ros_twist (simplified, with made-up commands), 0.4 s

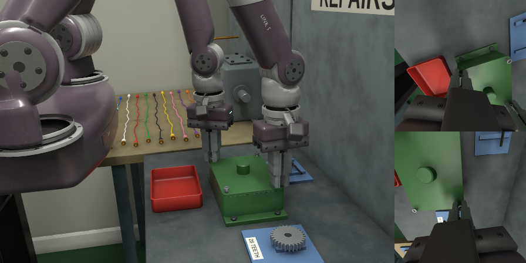R 464 -68 76, 0 0 -100, 99 13 0, 9. L 353 82 76, 1 0 -100, 87 -49 1, 8. Base. Camera 239 -709 428, 10 93 -34, 99 -12 -6

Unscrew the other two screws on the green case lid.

right_twist: {linear: {x: 0.000, y: 0.002, z: -0.002}, angular: {x: 0.01, y: 0.02, z: 2.23}}
right_gripper: {position: 0.000}
left_twist: {linear: {x: 0.001, y: -0.001, z: 0.000}, angular: {x: 0.01, y: 0.01, z: 2.22}}
left_gripper: {position: 0.000}
cmd_vel: {linear: {x: 0.000, y: 0.000}, angular: {z: 0.000}}
